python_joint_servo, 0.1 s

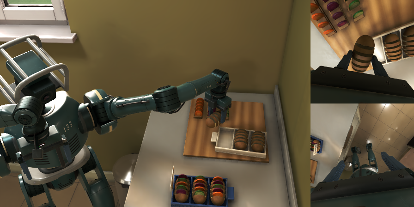R joints 152 18 -110 85 -33 100 -119, 348 -57 377, 0 0 -100, 0 -100 0, 110. L joints 119 28 94 83 61 76 -5, 211 678 115, -2 0 -100, 98 19 -2, 58. Torso joints 340. Base. Camera 1137 -95 1136, -70 36 -62, 50 86 -7
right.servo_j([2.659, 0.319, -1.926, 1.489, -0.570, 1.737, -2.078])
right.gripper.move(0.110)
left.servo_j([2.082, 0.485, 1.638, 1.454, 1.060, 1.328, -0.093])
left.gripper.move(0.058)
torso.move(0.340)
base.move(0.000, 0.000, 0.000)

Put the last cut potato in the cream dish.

left.servo_j([2.038, 0.469, 1.636, 1.422, 1.097, 1.361, 0.142])
left.gripper.move(0.049)
